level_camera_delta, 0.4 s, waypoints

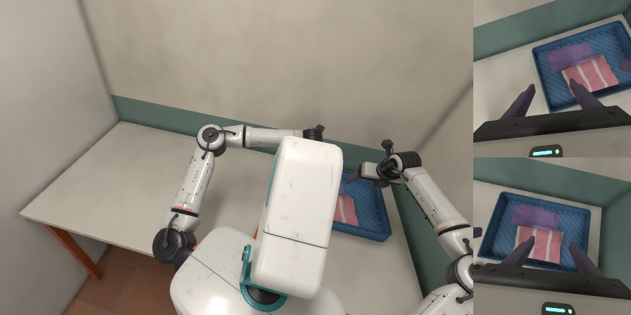R 531 666 590, 9 88 46, 98 0 -20, 90. L 303 666 651, 18 90 40, 91 0 -41, 90. Base. Camera 887, 5 69 72, 100 -7 0

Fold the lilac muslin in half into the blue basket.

R492497480496501501507 L488496469495500502507
